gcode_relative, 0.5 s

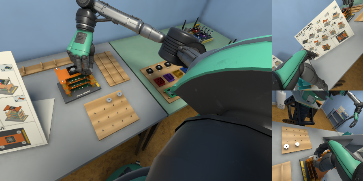R 492 -227 121, -1 1 -100, -53 85 2, 16, tips 15 32 124, 23 63 125, 7 63 125, -10 40 65, -21 40 59. L 384 372 213, 0 0 -100, -88 48 0, 96, tips 15 12 123, 21 -106 124, 4 -106 125, -13 -107 122, -28 -104 102. Base. Head -46 46. Camera 113 -57 483, 38 -50 -78, -71 -70 10

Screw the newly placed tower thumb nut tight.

T1 G91 G1 X-0.8 Y-0.2 Z-1.2 A-0.3 B-0.4 C-54.8 S0.3
T1 M100 (thumb) 0.9 3.1 -1.2
T1 M100 (index) 0.2 -2.0 -0.9
T1 M100 (middle) -0.1 -1.4 -0.8
T1 M100 (ring) 0.1 -0.1 -4.2
T1 M100 (little) -0.3 0.1 -2.6
